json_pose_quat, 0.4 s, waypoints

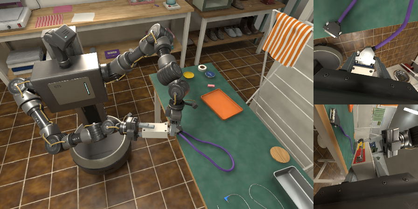R 527 363 127, 44 90 5, -30 9 95, 41. L 555 456 140, 26 -19 -95, 89 -32 31, 54. Camera 1002 245 859, -64 19 -74, 29 96 0
{"right": {"position": [0.527, 0.363, 0.127], "rotation": [0.271, 0.050, 0.686, 0.673], "gripper": 0.041}, "left": {"position": [0.555, 0.456, 0.140], "rotation": [0.153, 0.812, 0.561, 0.055], "gripper": 0.054}}

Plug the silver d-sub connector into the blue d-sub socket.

{"right": {"position": [0.526, 0.363, 0.129], "rotation": [0.269, 0.048, 0.685, 0.675], "gripper": 0.031}, "left": {"position": [0.554, 0.454, 0.143], "rotation": [0.130, 0.804, 0.573, 0.091], "gripper": 0.045}}
